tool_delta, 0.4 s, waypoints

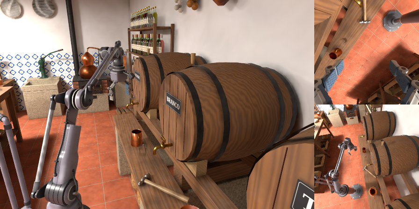R -197 313 1042, -1 100 4, -57 3 -82, 106. Camera 830, 0 32 95, 100 0 0

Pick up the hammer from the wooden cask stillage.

R506499518500504500478
